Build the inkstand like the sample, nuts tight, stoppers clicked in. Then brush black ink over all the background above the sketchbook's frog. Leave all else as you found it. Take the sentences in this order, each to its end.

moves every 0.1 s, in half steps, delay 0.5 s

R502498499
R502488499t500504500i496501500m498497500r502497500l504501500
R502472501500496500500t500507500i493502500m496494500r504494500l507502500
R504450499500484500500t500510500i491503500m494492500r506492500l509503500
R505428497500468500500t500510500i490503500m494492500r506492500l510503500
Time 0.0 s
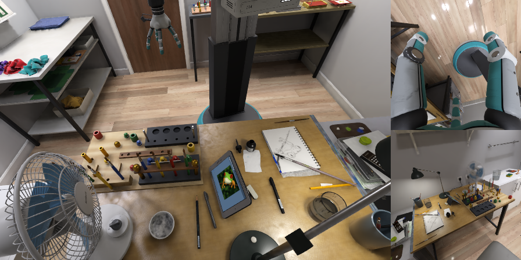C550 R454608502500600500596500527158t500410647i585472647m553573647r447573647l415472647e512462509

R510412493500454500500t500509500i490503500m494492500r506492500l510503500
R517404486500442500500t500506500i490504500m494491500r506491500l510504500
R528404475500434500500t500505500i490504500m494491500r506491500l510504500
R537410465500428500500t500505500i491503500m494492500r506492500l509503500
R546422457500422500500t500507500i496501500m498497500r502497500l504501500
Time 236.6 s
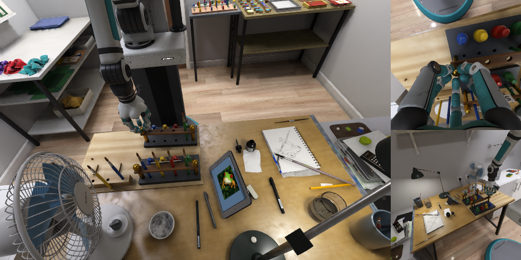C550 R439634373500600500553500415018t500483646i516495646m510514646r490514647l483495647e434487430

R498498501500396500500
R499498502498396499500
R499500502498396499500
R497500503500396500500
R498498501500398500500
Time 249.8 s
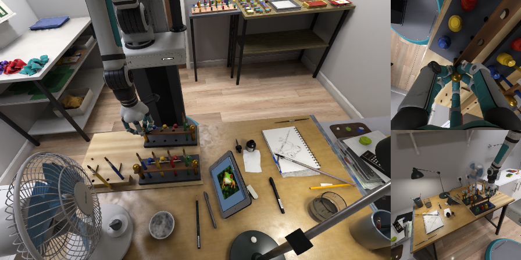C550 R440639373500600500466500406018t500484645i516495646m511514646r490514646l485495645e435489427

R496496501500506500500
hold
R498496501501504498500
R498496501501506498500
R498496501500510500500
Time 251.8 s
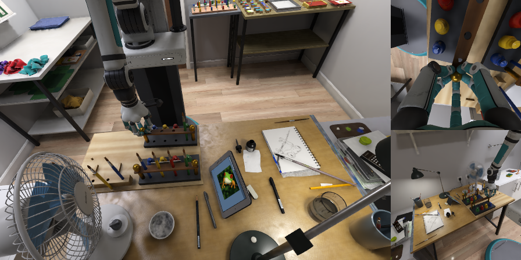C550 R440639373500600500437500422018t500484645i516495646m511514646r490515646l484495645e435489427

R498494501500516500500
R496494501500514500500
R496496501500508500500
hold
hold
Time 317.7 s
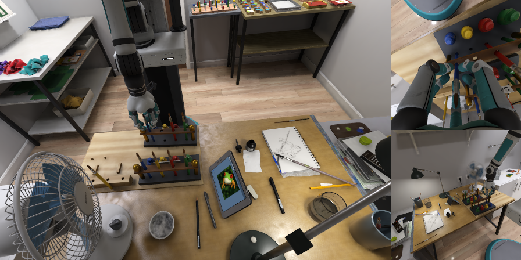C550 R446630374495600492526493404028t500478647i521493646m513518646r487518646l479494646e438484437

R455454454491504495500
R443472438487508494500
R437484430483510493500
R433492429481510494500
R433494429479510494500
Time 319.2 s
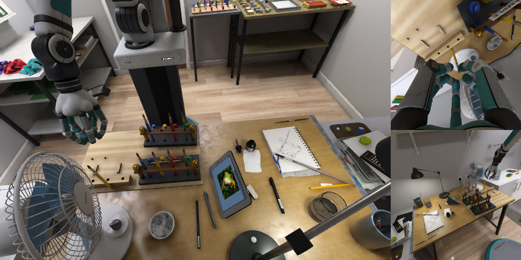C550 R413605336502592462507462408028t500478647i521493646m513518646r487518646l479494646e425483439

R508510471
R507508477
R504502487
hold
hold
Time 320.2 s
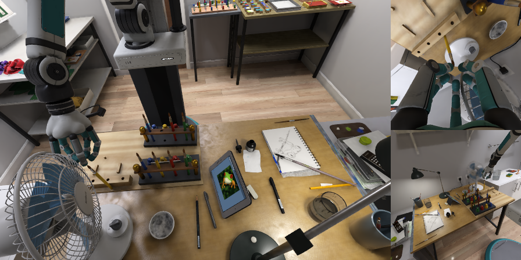C550 R412610322502591458506457410028t500478647i521493646m513518646r487518646l479494646e423489427

R499544502
R499544502
R499540502
R499534502
R499526502
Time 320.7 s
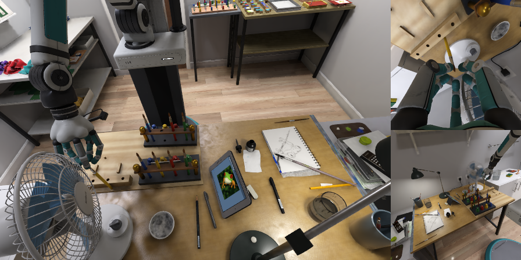C550 R412616321502591458506457410028t500478647i521493646m513518646r487518646l479494646e423491424

R499520502
R499518502
R499514502
R499506502
hold
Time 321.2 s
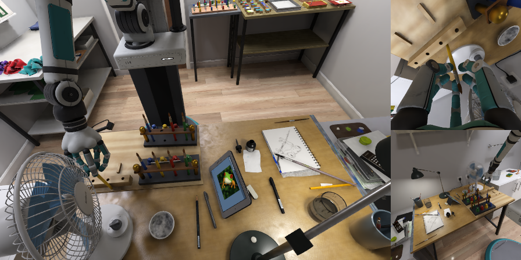C550 R412628321502590457506457410028t500478647i521493646m513518646r487518646l479494646e422496417

hold
Rt500505499i498501500m499498500r501498500l503501500
Rt500506499i496501500m498497500r502497500l504501500
Rl505501500
Rt500505500i496502500m498497500r502497500l505501500
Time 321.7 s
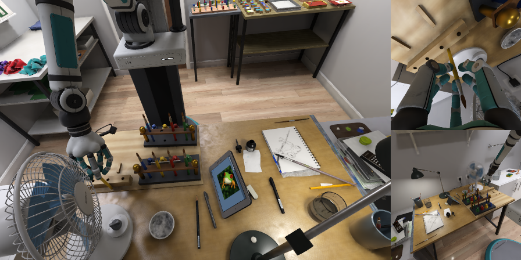C550 R412632321502590457506457410028t500478647i521493646m513518646r487518646l479494646e421499414

Rt500504500i496502500m498497500r502497500l505501500
Rt500504500i496502500m498497500r502497500l505502500
Rt500504500i495501500m497497500r503496500l505502500
Rt500504500i495501500m497497500l505502500
Rt500504500i495501500m497497500r503496500l506502499
Rt500499500i495502500m497496500r500499500l507502500
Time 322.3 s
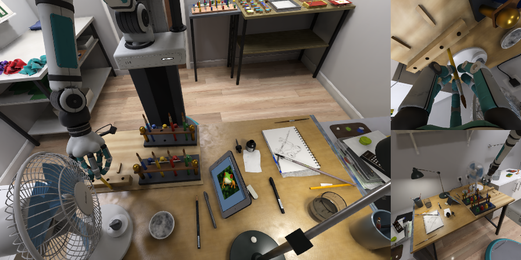C550 R412632321502590457506457410020t500484646i517494646m511515646r489515646l484495647e421499414

R499500502t500499500i494502500m500500499l501500499
Ri492502501m500500499r500500499
Rt500506497i491503496m495493496r504494496l510503494
Rt500513493i482505487m489484490r511485490l521506488
Rt500520487i473508476m484477482r517477481l530509479
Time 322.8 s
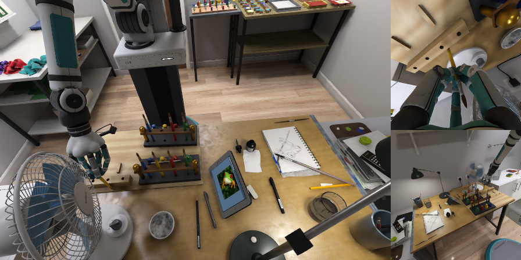C550 R412632321502590457506457410010t500489647i512496647m508512647r492512647l489497648e421499414

Rt500515491i478507482m487482486r513482486l525507483
Rt500513492m487484487r512483487l523508484
Ri479508484r511484488
hold
Rl524506484
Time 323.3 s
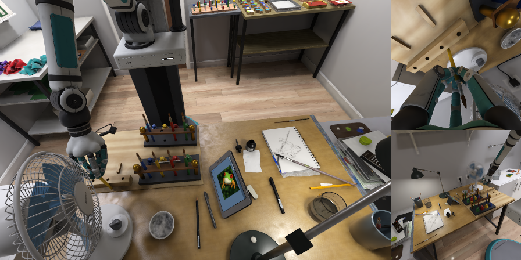C550 R412632321502590457506457410008t500490646i510498649m508511647r492511647l490497648e421499414

hold
R498492501
R499478502
R499466502
R499458502
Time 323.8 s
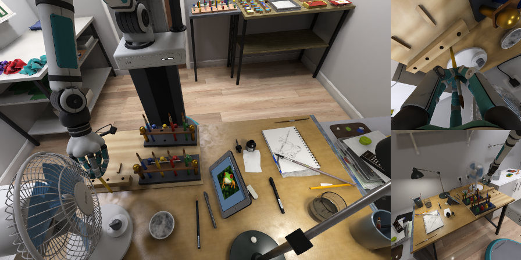C550 R412632321502590457506457410006t500491646i510497648m508509646r493510646l491497647e421499414

R499460502i479507485m486485487l525506483
R499466502
R499478502
R498488501
hold
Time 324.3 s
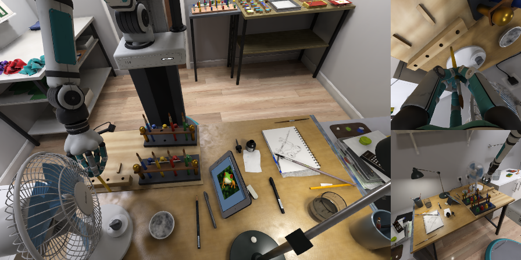C550 R412628321502590457506457410006t500491646i510497648m508509646r493510646l491498648e422497417

hold
Ri480507486
hold
hold
R501500502t501513491r512485488l526505482
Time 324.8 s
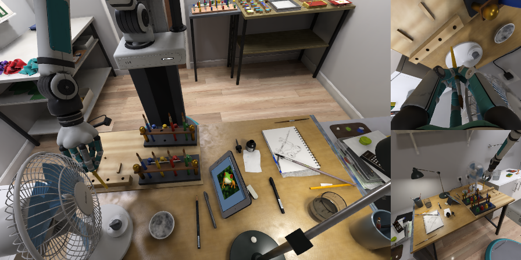C550 R412621321502590457506457410006t500491646i510497648m508509646r493510646l491498648e422494421

hold
Rt501514491m485485486r512484487l527505481
hold
Rm485485487
R499496504
R496488513r512484488
R492478527
R488468542
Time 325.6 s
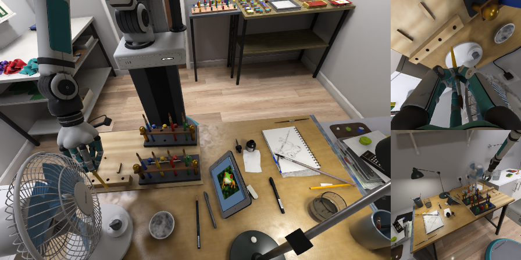C550 R413621321502590457506457410006t500491646i510497648m507509646r493510646l491497648e422494421

R486462550
R491452537502502501500
R504444522504502501500i481507487
R530450527506502502500t500516489i478508484m484483484r514482485l530506477
R553464547506502500500
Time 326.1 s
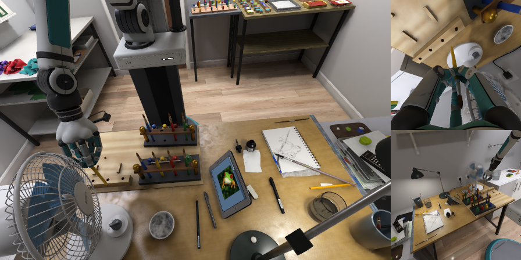C550 R412618325502590457506457410006t500491646i510497648m507509646r493510646l491497648e422492423

R569478564506502500500i479507485m484483485l530506478
R576486570506504502500t500517489i478508484m483482484r514481485l531506477
R579494571508504502500r514481484l531506476
R579498571508502502500t501519487i475508481m482480481r516479482l533507473
R578502570508502500500l534507473
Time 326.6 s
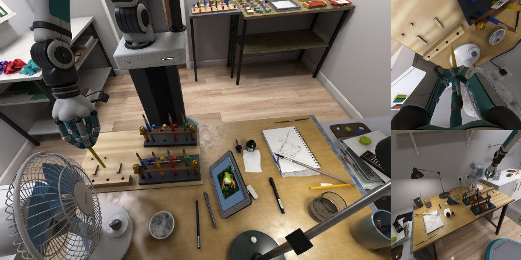C550 R415606335501592460505460409005t500491646i510497648m507509646r493510646l491497648e425484437

R578504570508504500500
R578504570508504500500
R576506570506502500500
R564510560504502499500
R549514545504502499500
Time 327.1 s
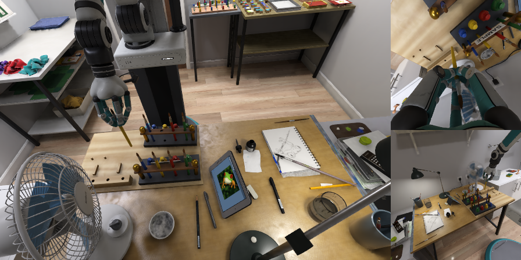C550 R436603354498594465503466406005t500491646i510497648m507509646r493509646l491497648e432479452

R530516527t501520486i476508482l534507472
R511518513
R501512504
hold
hold
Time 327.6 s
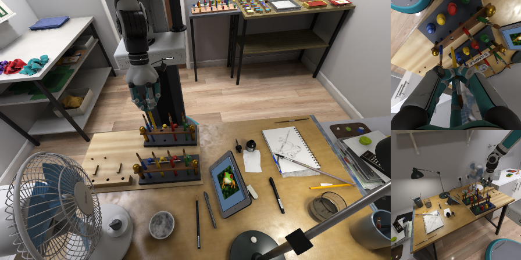C550 R456606372496595470501470404005t500491646i510497648m507509646r493509646l491497648e434477462

hold
hold
hold
R496498499
Rt501520486i476508483m481480481l535506472
Rt501520486
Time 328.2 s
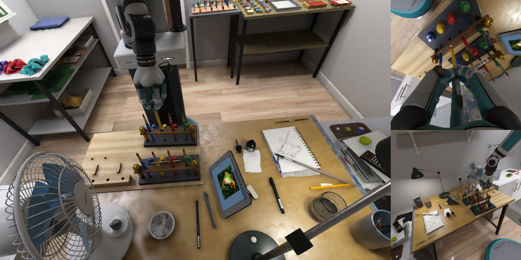C550 R459609375496596472500472404005t500491646i510497648m507509646r493509646l491497647e435477460

Rt501520486i477508483
Rt501520486
Rt501520486
R498502501t502520485l535506471
R496506501t502521485
R496508501t502521485
R498508501t502520486
R497506503t502520486i477508484
R497506503t502520486
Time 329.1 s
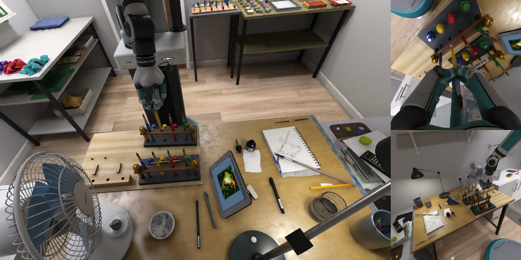C550 R459609374496596471500471404005t500491646i510497648m507509646r493509646l491497648e435477460

R498508501t502521485
R498508501t502521485
Rt502521485
Rt502521485
Rt502521485
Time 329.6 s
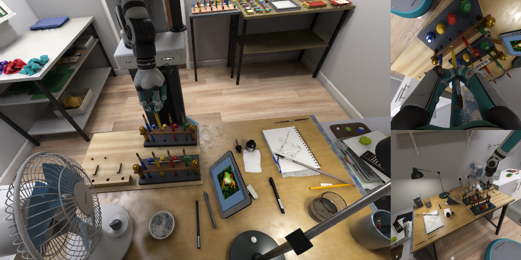C550 R459611375496596472500472404005t500491645i510497648m507509646r493509646l491497647e436478459

Rt502521485i478507484
R498500501t502521485
R498510501t502521485
R498522501t502521485r516480482l536506470
R500530500t502521485
R500532500t502521485
R498534501t502521485
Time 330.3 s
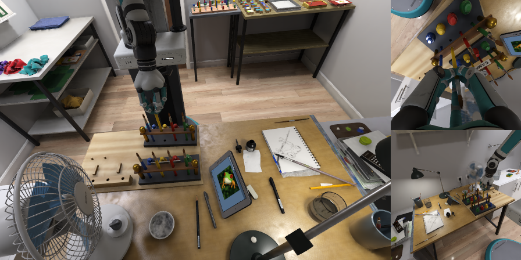C550 R459613375496596471500471404005t500491645i510497648m507509646r493509646l491497647e436478457

R497534503t502521485
R498530501t503521485
R499522502t503521485
R499512502t503521485
Rt503521485
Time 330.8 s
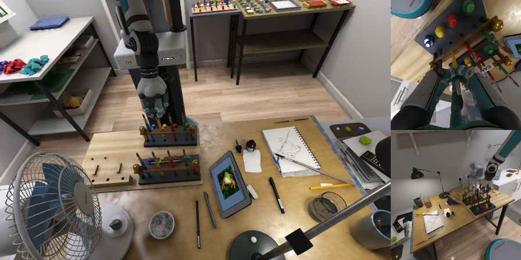C550 R459620375496596472500472404005t500491645i510497648m507509646r493510646l491497647e439479452

Rt503521485
Rt503521485
R498498501t503521485
R496502501t503521484
R494504498t503521484
